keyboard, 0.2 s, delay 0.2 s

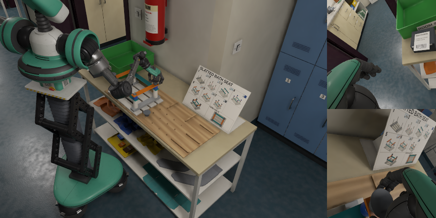R -39 1046 1526, 0 100 0, 99 0 -12, 46, tips 15 16 124, 24 77 125, 6 78 125, -10 40 63, -21 39 57. L -823 889 1701, 0 100 -1, -34 -1 -94, 96, tips 15 12 123, 21 -106 124, 4 -106 125, -13 -107 122, -28 -104 102. Base. Camera 1220, 1 65 76, 100 -2 0

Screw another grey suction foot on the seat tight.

R> a1 q22 x1 ring 0 0 1
